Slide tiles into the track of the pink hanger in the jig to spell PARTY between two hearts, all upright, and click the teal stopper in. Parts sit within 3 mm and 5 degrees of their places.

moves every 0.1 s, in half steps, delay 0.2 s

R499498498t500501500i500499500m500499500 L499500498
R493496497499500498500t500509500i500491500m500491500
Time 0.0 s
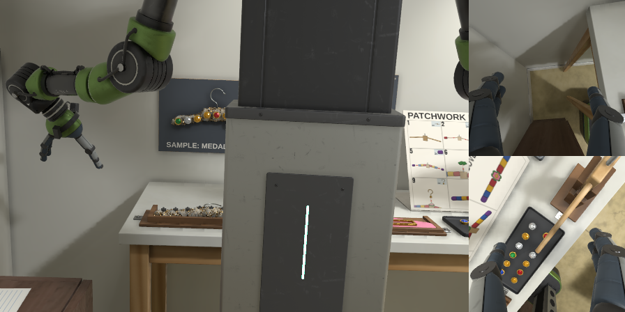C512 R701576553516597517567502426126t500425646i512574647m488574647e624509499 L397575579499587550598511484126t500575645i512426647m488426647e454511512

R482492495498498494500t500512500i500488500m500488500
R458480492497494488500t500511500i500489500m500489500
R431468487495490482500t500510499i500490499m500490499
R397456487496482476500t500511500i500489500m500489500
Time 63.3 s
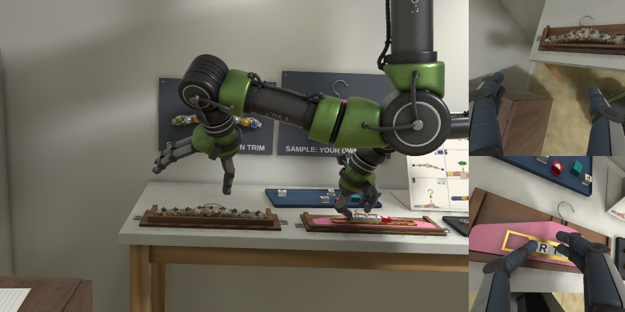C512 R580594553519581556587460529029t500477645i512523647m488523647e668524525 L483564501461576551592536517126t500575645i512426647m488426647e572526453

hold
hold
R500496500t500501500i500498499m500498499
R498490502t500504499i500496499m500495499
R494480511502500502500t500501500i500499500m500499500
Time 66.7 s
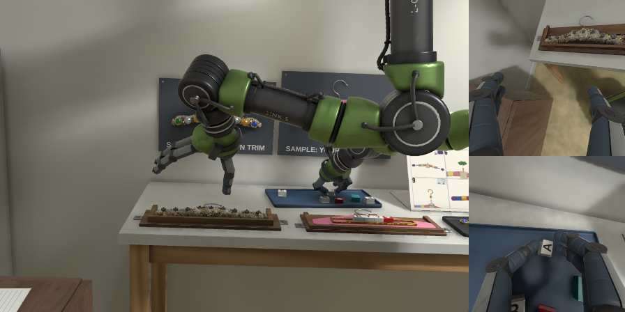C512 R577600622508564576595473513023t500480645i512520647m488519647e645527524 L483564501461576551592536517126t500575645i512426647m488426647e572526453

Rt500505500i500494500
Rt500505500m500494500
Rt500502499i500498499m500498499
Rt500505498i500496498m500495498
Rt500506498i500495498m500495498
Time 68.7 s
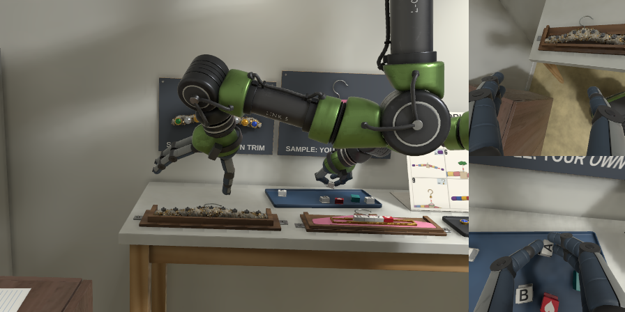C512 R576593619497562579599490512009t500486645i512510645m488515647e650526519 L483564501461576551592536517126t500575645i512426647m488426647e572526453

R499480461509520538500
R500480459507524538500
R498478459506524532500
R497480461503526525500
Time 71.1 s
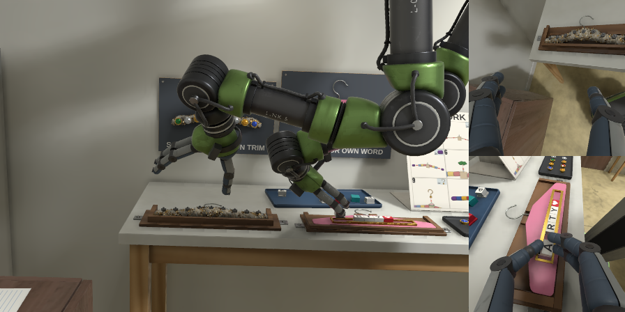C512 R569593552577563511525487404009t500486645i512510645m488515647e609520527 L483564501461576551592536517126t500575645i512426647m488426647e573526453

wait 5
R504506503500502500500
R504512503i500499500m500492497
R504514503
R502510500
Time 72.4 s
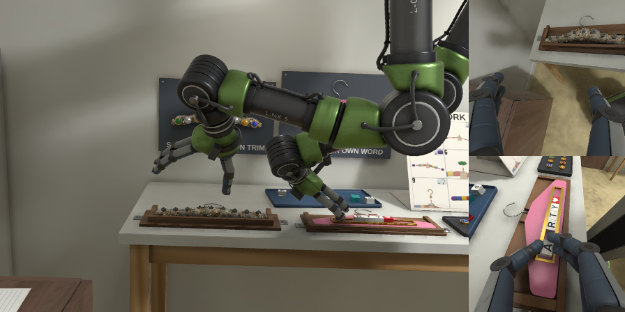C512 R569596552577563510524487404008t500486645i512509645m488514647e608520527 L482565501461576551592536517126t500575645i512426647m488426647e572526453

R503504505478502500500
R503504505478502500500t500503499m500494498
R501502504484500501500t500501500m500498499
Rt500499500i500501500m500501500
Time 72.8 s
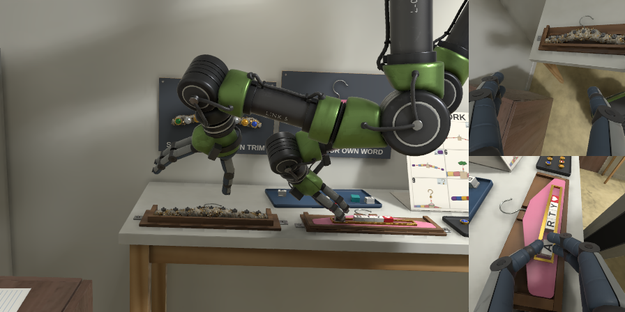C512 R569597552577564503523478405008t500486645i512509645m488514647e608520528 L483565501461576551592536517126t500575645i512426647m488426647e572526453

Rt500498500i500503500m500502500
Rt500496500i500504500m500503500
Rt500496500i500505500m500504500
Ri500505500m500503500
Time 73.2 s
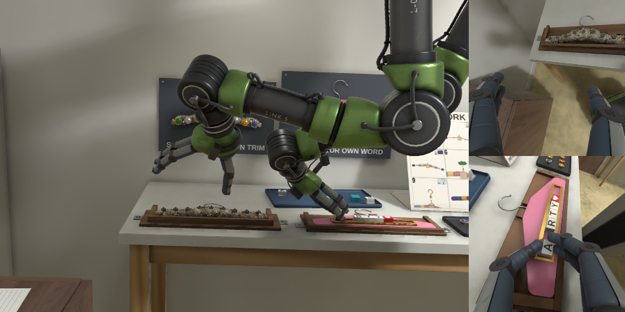C512 R569597553577564500523473407012t500485645i512510645m488516647e609520529 L483565501461576551592536517126t500575645i512426647m488426647e572526453

Rt500498500i500505501
R502498498t500498500i500505501
R500492500
R494488499i500503501
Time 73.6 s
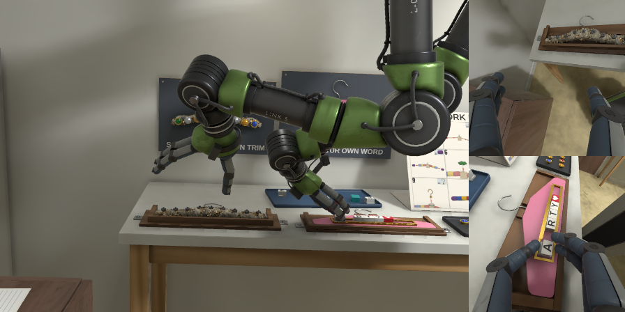C512 R569597553577564500523473407020t500481645i512516645m488519647e609520529 L483565501461576551592536517126t500575645i512426647m488426647e572526453

R486488499
R476494497
R473498493
R472498484
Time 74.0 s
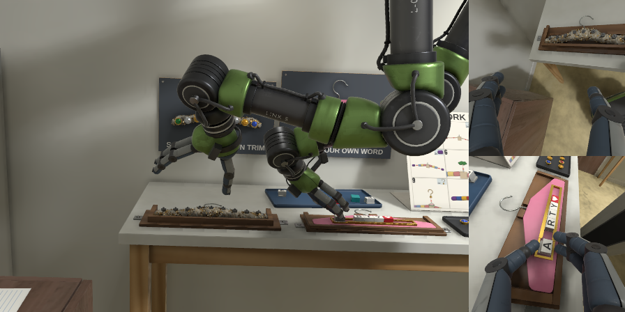C512 R567595552577564500523473407023t500480645i512519646m488519647e608520529 L483564501461576551592536517126t500575645i512426647m488426647e572526453

R483498474
R494498468
R507500473
R515500485
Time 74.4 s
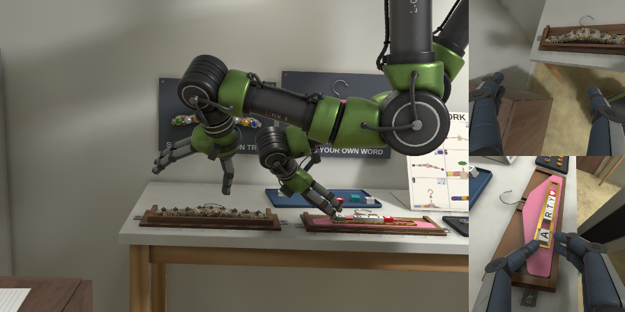C512 R563595550577564500523473407023t500480645i512519646m488519647e602517528 L482565501461576551592536517126t500575645i512426647m488426647e572526453

R522500494
R523500498
hold
hold
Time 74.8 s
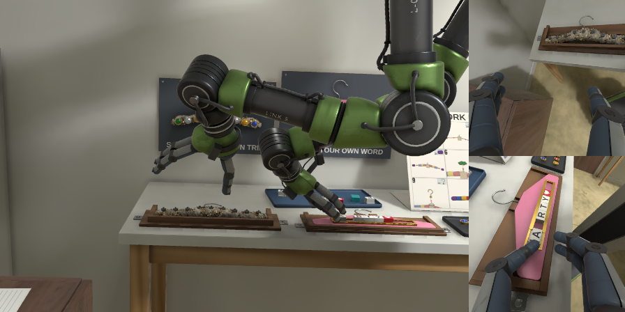C512 R565595547576564500523473407023t500480645i512519646m488519647e604518527 L483564501461576551592536517126t500575645i512426647m488426647e573526453

R504498501
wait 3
R516500499
R529502499
R537504499
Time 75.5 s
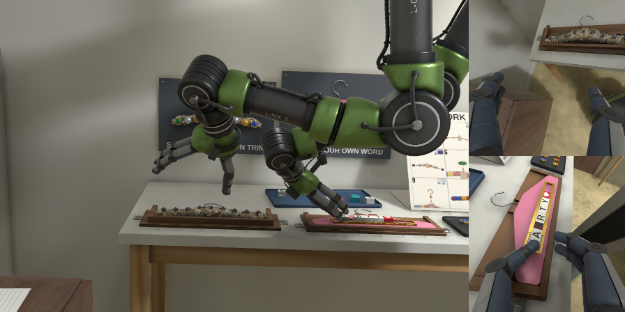C512 R566595547577564500523473407023t500480645i512519646m488519647e607519527 L483565501461576551592536517126t500575645i512426647m488426647e572526453

R539504499
R537502499
R535500499
hold
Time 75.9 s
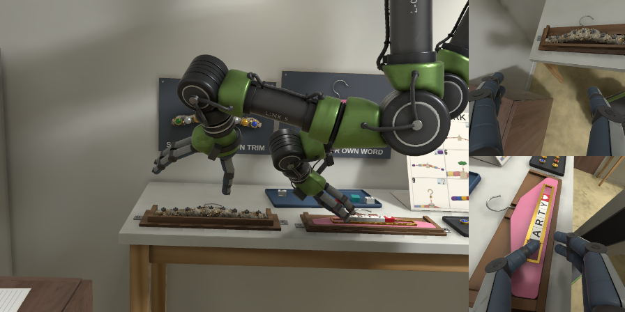C512 R571596547576564500524473407023t500480645i512519646m488519647e612521527 L483565501461576551592536517126t500575645i512426647m488426647e572526453

R512498500
hold
hold
hold
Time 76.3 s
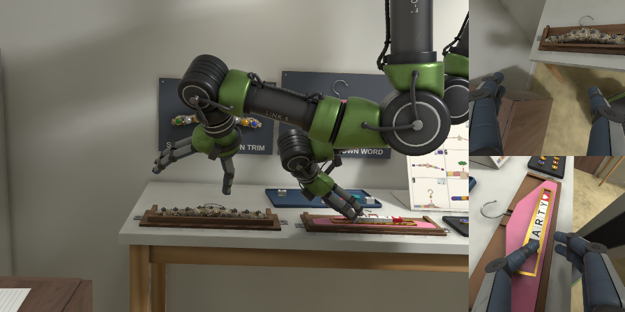C512 R575596547576565500524473407023t500480645i512519646m488519647e617523527 L483564501461576551592536517126t500575645i512426647m488426647e572526453

R502494498
R500486500
R502476511
R507466526
R520454553
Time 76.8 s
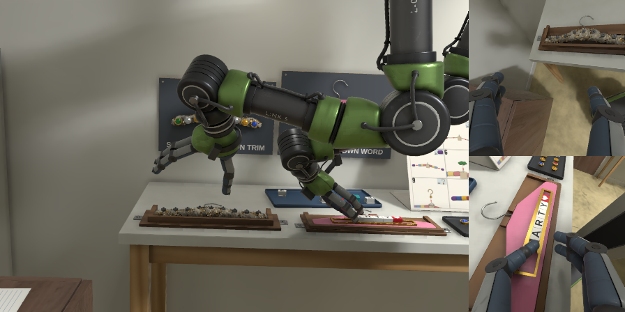C512 R575595547577564500523473407023t500480645i512519646m488519647e617523527 L483565501461576551592536517126t500575645i512426647m488426647e572526453

R533446580500498500500
R550450610502496500500
R561458628502494502500
R571480640502492502500
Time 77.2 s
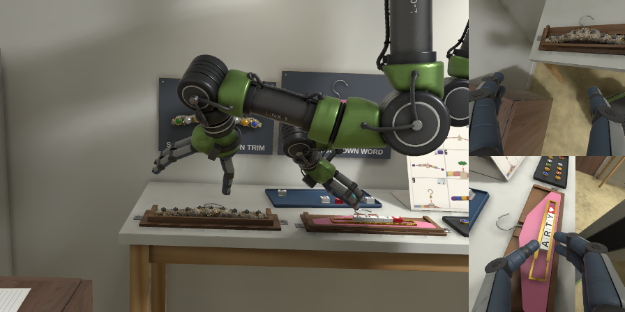C512 R577588555576565500524473407023t500480645i512519646m488519647e622524528 L482565501461576551592536517126t500575645i512426647m488426647e572526453

R574502643501490504500
R576524643501488504500
R575538637501488504500
R568542621501488504500
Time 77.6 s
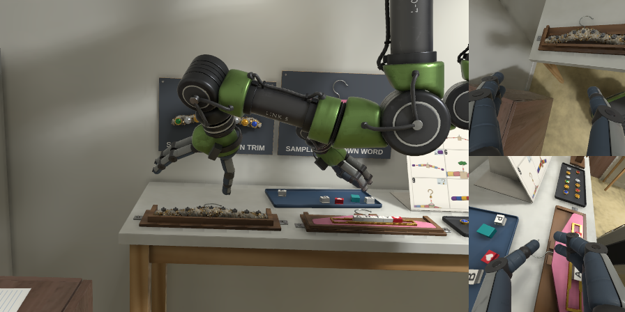C512 R588584578575566503527473408023t500480645i512519646m488519647e631526531 L483564501461576551592536517126t500575645i512426647m488426647e572526453

R558542601501488504500
R543534574502490502500
R529524548
R515512525
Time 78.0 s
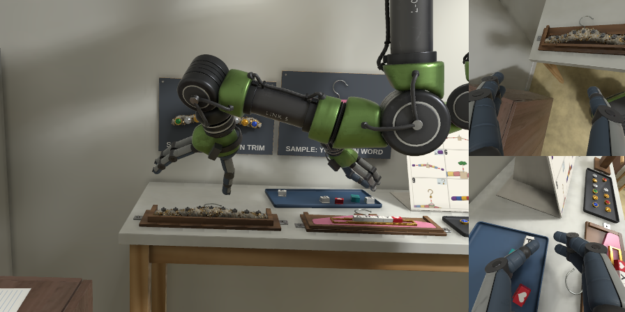C512 R600590599573568507533473410023t500480645i512519646m488519647e634526532 L483564501461576551592536517126t500575645i512426647m488426647e572526453

hold
hold
R500500500500498500500
hold
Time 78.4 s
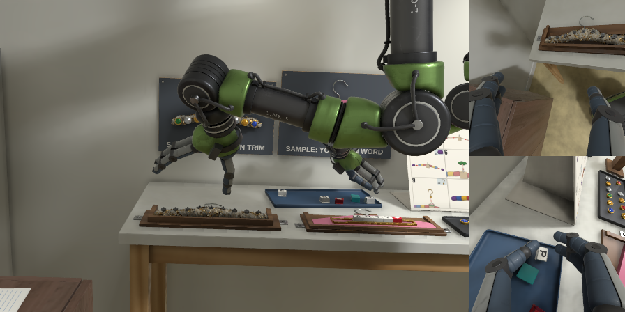C512 R603593606573568509536474410023t500480645i512519646m488519647e634526533 L483564501461576551592536517126t500575645i512426647m488426647e572526453

hold
R500510500
R500522500
R500530500
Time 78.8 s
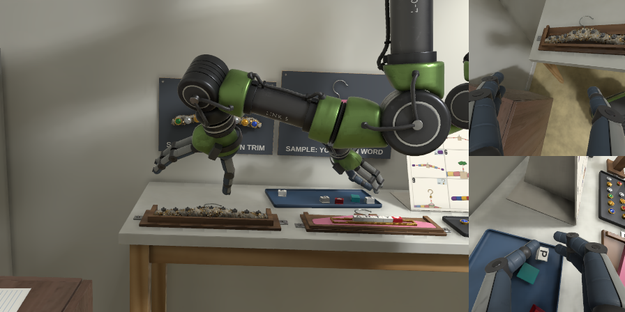C512 R603593606573568510537474411023t500480645i512519646m488519647e634526533 L483564501461576551592536517126t500575645i512426647m488426647e572526453

R500530498
R500524500
R500516500
R502508498
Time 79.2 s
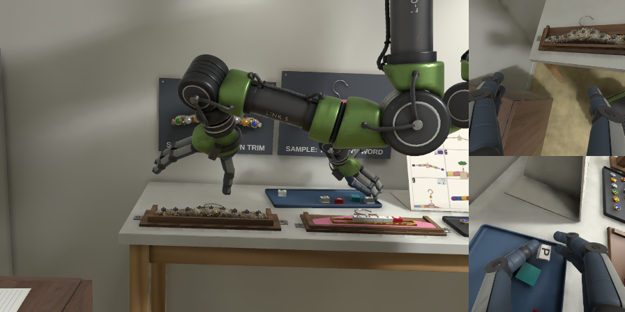C512 R603598606573568510536474411023t500480645i512519646m488519647e633526535 L483564501461576551592536517126t500575645i512426647m488426647e572526453

hold
hold
Rt500503500i500496500m500495500
Rt500504500
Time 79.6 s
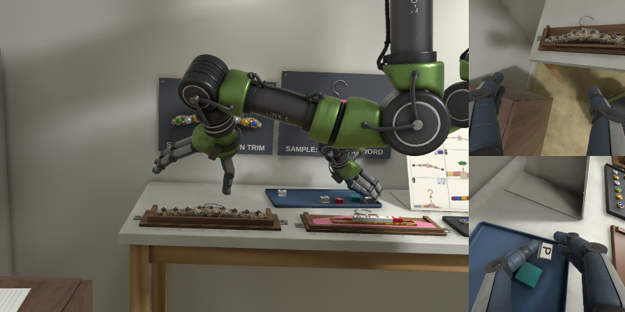C512 R603600606573568510537474411023t500480645i512519646m488519647e632526535 L483564501461576551592536517126t500575645i512426647m488426647e572526453

Ri500496500m500495500
Rt500504500i500496500m500496500
Rt500501500i500499500m500498500
Rt500505498i500497499m500495498
Rt500505498i500496499m500494498
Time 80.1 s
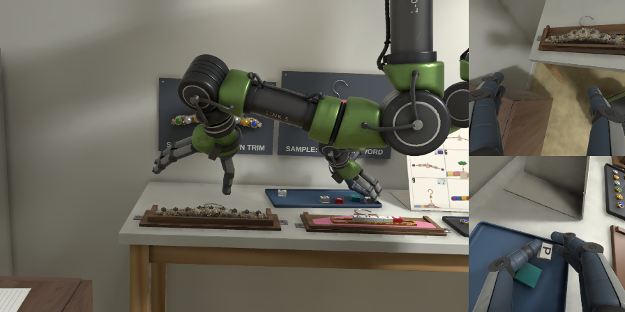C512 R603600606573568510537474411014t500484645i512514646m488514647e632526535 L483564501461576551592536517126t500575645i512426647m488426647e572526453

Rt500506498
Ri500497499m500494498
Rt500504499
Rm500493498
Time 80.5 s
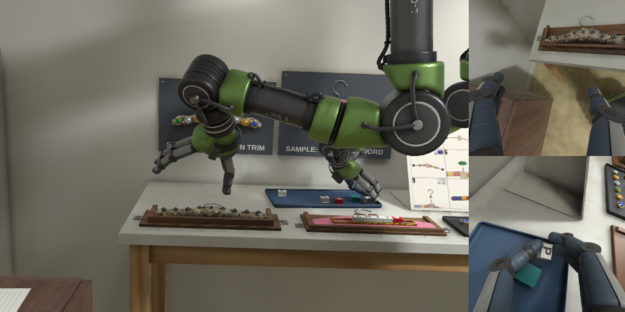C512 R603600606573568510537474411010t500486644i512511645m488514647e632526535 L483564501461576551592536517126t500575645i512426647m488426647e572526453

hold
hold
R500490498
R500480498500498502500
R499470496504492503500
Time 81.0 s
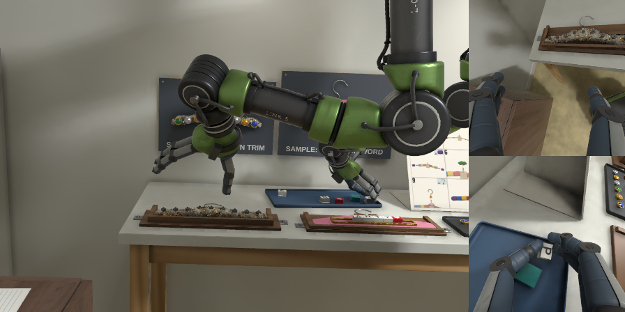C512 R603600606573568510537474411009t500486645i512510645m488514647e632526535 L483564501461576551592536517126t500575645i512426647m488426647e572526453

R498466491507484505500
R494466480515468509500
R490470469520454512500
R483474460526438515500
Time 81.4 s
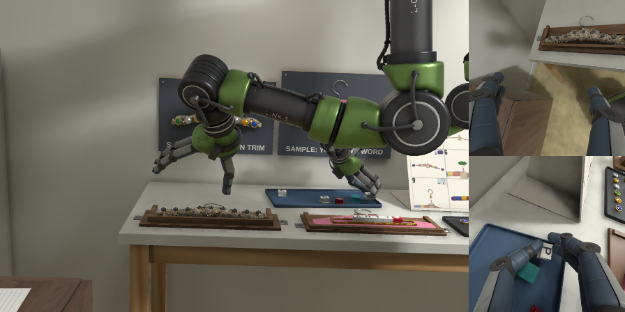C512 R602596606571569514541476412009t500486645i512510645m488514647e635526532 L483564501461576551592536517126t500575645i512426647m488426647e572526453

R480474455529426518500
R479476453531420518500
R478476455529416520500
R477474453527414519500
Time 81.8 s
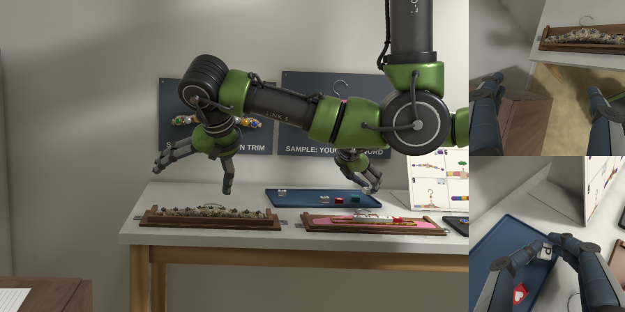C512 R599591601556570544569491428009t500486645i512510645m488514647e652526521 L483564501461576551592536517126t500575645i512426647m488426647e572526453

R475474450525414517500
R472474446522414512500
R471478441518416510500
R469486437516416503500
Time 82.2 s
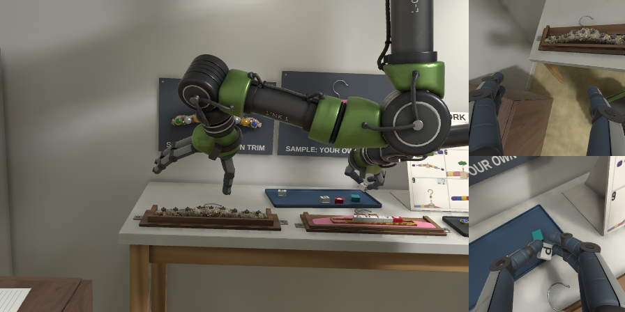C512 R594586594518564575595509470009t500486645i512510645m488514647e673521511 L483564501461576551592536517126t500575645i512426647m488426647e572526453

R466494432513418498500
R464502432512420492500
R462506432511422488500
R462514435509420483500
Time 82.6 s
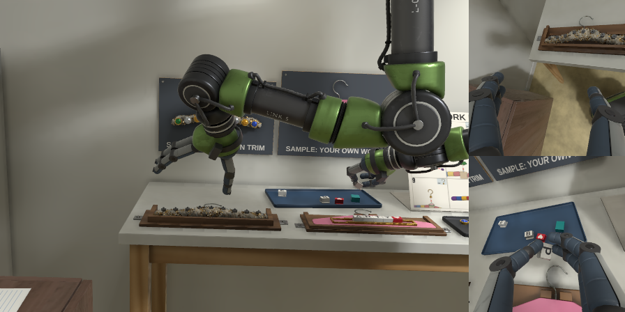C512 R588583584477556579597513519009t500486645i512510645m488514647e682515501 L483564501461576551592536517126t500575645i512426647m488426647e572526453

R461522437508420481500
R462526442508416479500
R466528446508414479500
R469528451508412479500
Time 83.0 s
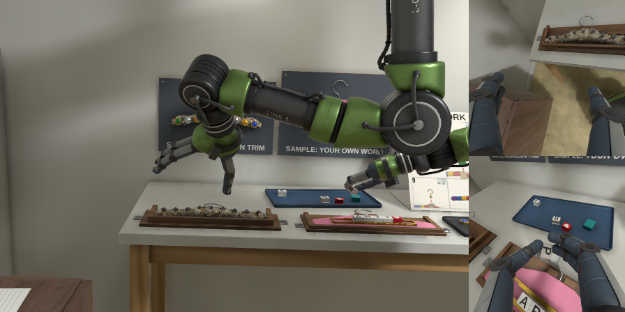C512 R580584572447554565579503562009t500486645i512510645m488514647e677514492 L483564501461576551592536517126t500575645i512426647m488426647e572526453

R472528454506412479500
R474524456506412481500
R475522459503412482500i500499500m500492497
R478520465503420486500
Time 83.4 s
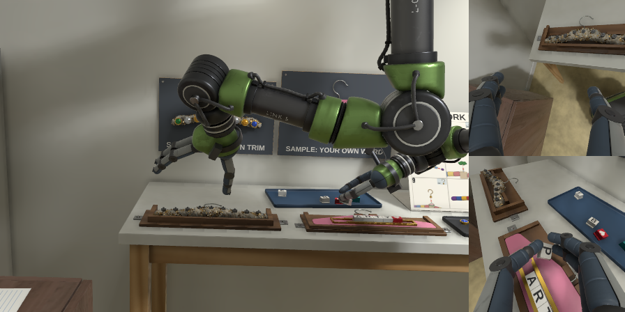C512 R574589562428559536538491592009t500486645i512510645m488514647e666519494 L483564501461576551592536517126t500575645i512426647m488426647e572526453

R481516472500430488500
R485512481500448492500
R491506486499466494500
R495502493499482496500
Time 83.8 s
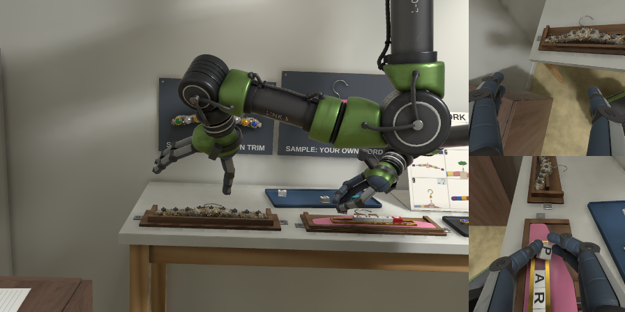C512 R570593554424565501491487599009t500486645i512509645m488514647e658524506 L483564501461576551592536517126t500575645i512426647m488426647e572526453

R499500496
hold
hold
hold
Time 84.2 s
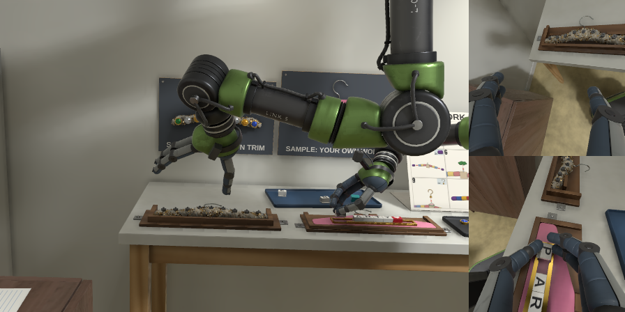C512 R568593552427567489475488596009t500486645i512509645m488514647e655525511 L483564501461576551592536517126t500575645i512426647m488426647e572526453

hold
hold
R498500500
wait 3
R502504498500498500500
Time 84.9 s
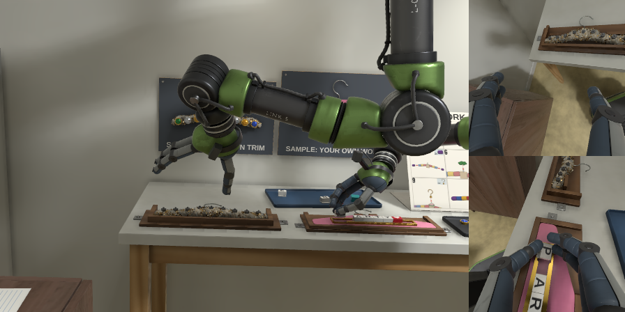C512 R568594552427568489475488596009t500486645i512509645m488514647e655525512 L483564501461576551592536517126t500575645i512426647m488426647e572526453

R502510498500496500500
R502512500
R502510500
R502506502502500500500
R502504502504500501500
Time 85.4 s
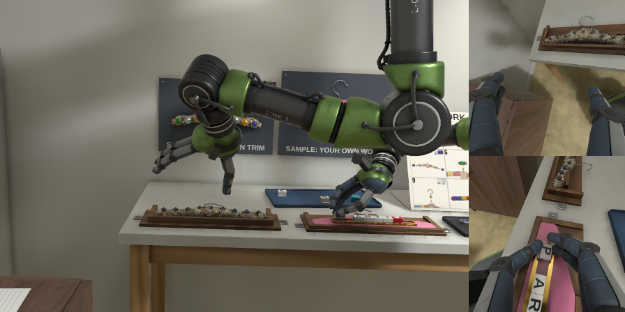C512 R568595552427568488474488596009t500486645i512509645m488514647e654525512 L483564501461576551592536517126t500575645i512426647m488426647e572526453

R502502502510500500500
R502502498516500501500
R503502496522500500500
R501502494524500501500t500503499m500494498
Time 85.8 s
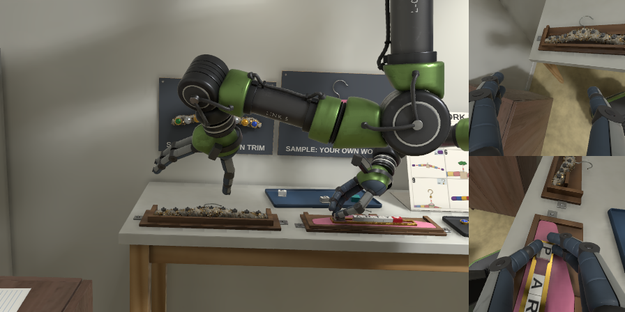C512 R568596553427568489473486595009t500486645i512509645m488514647e654525512 L483564501461576551592536517126t500575645i512426647m488426647e572526453

Rt500501500m500498499
Rt500499500i500501500m500501500
R502500500504500501500t500498500i500503500m500503500
Rt500497500i500504500m500504500
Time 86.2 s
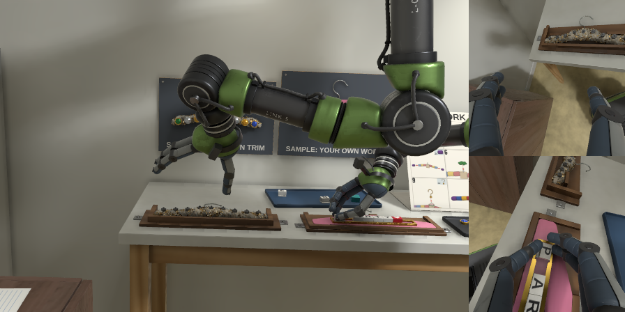C512 R568596552427568498473475593009t500485645i512509645m488513647e658524509 L483564501461576551592536517126t500575645i512426647m488426647e572526453

Rt500496500i500505500m500504500
hold
Rt500499500i500504501m500503500
R500498498i500504501
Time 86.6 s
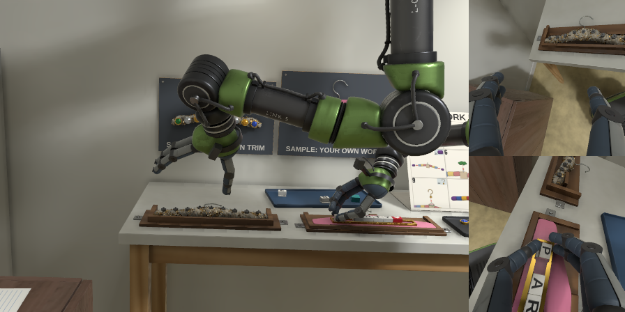C512 R568597552427568499473473593016t500482645i512512645m488517647e659524509 L483564501461576551592536517126t500575645i512426647m488426647e572526453

R496496497t500499500i500504501
R492494498t500499500
R492496498i500502501
R492498498i500502501
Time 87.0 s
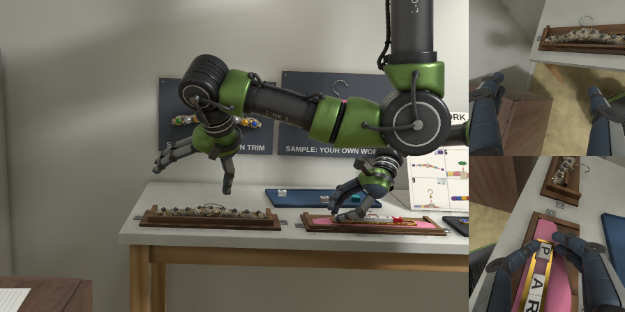C512 R568596552427568499473473593021t500480645i512517646m488520647e659524509 L483564501461576551592536517126t500575645i512426647m488426647e572526453

R488500488
R482500478
R486498469
R494498466
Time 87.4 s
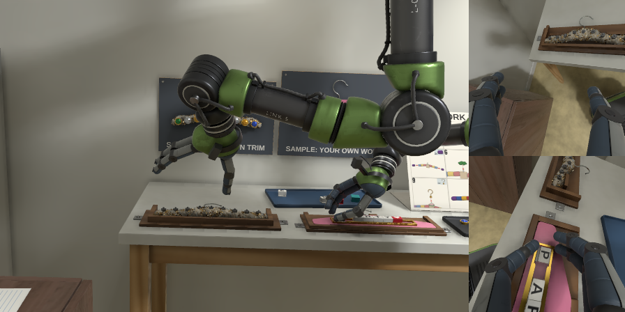C512 R566596552427568499473473593023t500479645i512519647m488520647e659524510 L483564501461576551592536517126t500575645i512426647m488426647e572526453

R507498475
R515500485
R518500493
R519498498
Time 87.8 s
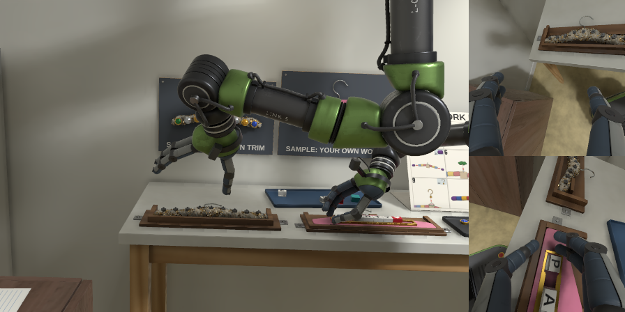C512 R565596547427568499473473593023t500479645i512519647m488520647e662524510 L483564501461576551592536517126t500575645i512426647m488426647e572526453

hold
R508500500
hold
hold
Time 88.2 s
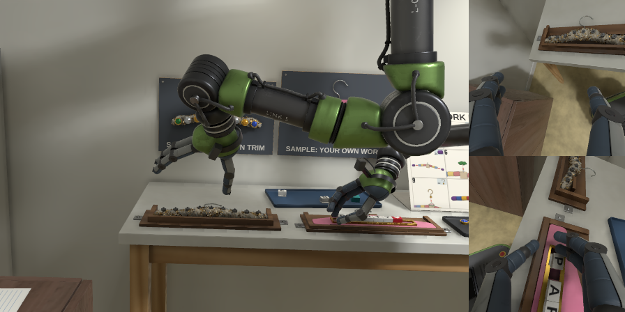C512 R567596546427568499473473593023t500479645i512519647m488520647e663523508 L483564501461576551592536517126t500575645i512426647m488426647e572526453

hold
R515500499
R527500497
R535500497
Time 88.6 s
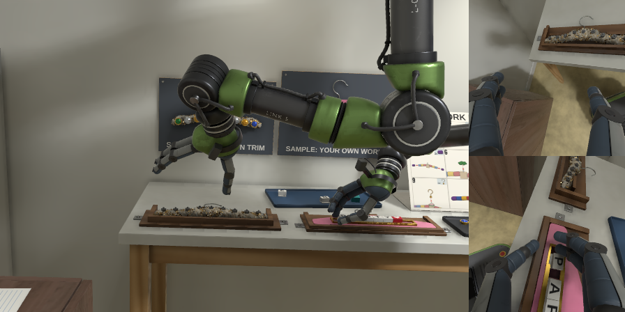C512 R568596546427568499473473593023t500479645i512519647m488520647e663523508 L483564501461576551592536517126t500575645i512426647m488426647e572526453

R537500497
R535500499
R533500498
hold
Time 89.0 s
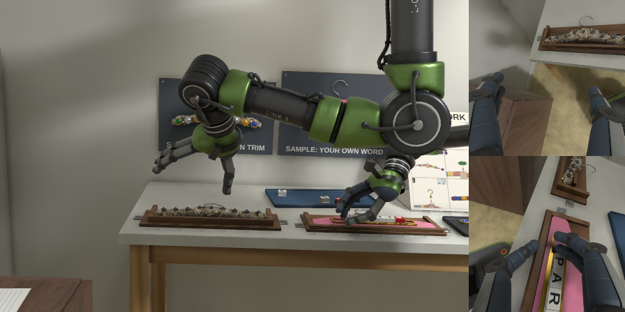C512 R573596546427568499473473593023t500479645i512519647m488520647e664522504 L483564501461576551592536517126t500575645i512426647m488426647e572526453

hold
R504500499
hold
hold
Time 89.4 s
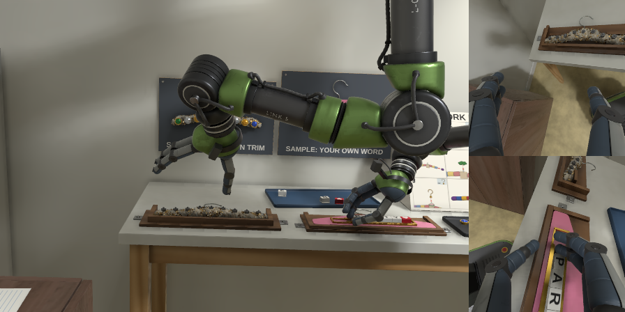C512 R577596546427568499473473593023t500479645i512519647m488520647e664521501 L483564501461576551592536517126t500575645i512426647m488426647e572526453

hold
R500492500
R498486502
R495478505502494500500
R494474511507486503500
R494472521515470505500
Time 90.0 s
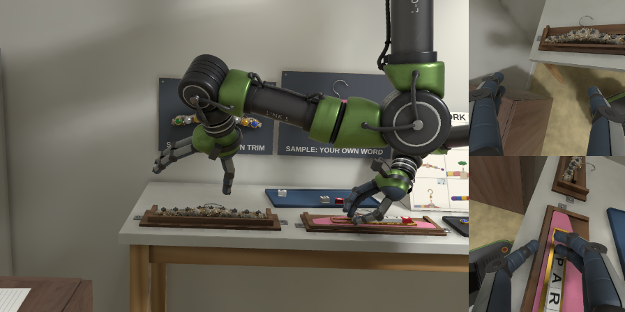C512 R577595546427568499473473593023t500479645i512519647m488520647e664521501 L483564501461576551592536517126t500575645i512426647m488426647e572526453

R496472532523456507500
R496472544531440510500
R496470552536432513500
R497472556540426516500
